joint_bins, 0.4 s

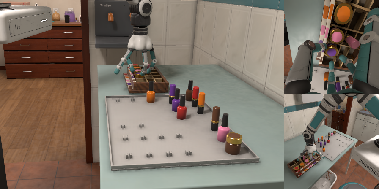R joints -42 47 99 1 32 68, 463 371 76, 0 2 -100, 89 -45 0, 50, tips 0 -34 147, 112 -37 130, 19 26 147, -20 26 146, -111 -36 131. Torso joints 858. Base. Camera 569 -847 394, -7 94 -33, 100 9 3

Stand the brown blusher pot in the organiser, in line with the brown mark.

154 109 139 128 137 89 79 128 128 128 129 128 127 128 128 128 128 128 128 128 128 128 128 128 128 128
